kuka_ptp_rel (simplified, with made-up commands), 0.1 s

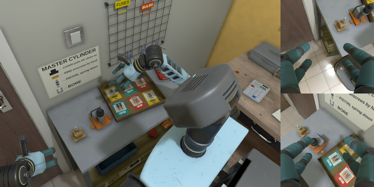R joints 40 36 -23 128 -124 94 -74, 491 -115 256, 53 42 -74, 61 -79 -1, 60, tips 19 -36 131, 19 40 131, -19 40 131, -19 -40 131. L joints -1 51 25 133 -101 96 -90, 414 292 219, 45 -38 -81, -53 -84 10, 61, tips 19 38 131, 19 -40 131, -19 -40 131, -19 40 131. Torso joints 699. Base. Camera 6 301 933, 41 -50 -76, -71 -70 8

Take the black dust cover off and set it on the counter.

R: PTP_REL {A1 1.64, A2 -0.08, A3 -3.61, A4 -3.01, A5 -0.95, A6 1.95, A7 2.49}
R: GRIP(44.4)
R: SET_thumb({thumb_x 0.0, thumb_y -2.9, thumb_z -0.1})
R: SET_index({index_x 0.0, index_y -3.1, index_z 0.0})
R: SET_middle({middle_x 0.0, middle_y -3.1, middle_z 0.0})
R: SET_ring({ring_x 0.0, ring_y 3.1, ring_z 0.0})
L: PTP_REL {A1 7.18, A2 1.63, A3 -10.31, A4 -0.98, A5 -3.82, A6 2.32, A7 7.90}
L: GRIP(55.9)
L: SET_thumb({thumb_x 0.0, thumb_y -3.4, thumb_z 0.0})
L: SET_index({index_x 0.0, index_y 3.2, index_z 0.1})
L: SET_middle({middle_x 0.0, middle_y 3.2, middle_z 0.1})
L: SET_ring({ring_x 0.0, ring_y -3.2, ring_z 0.1})
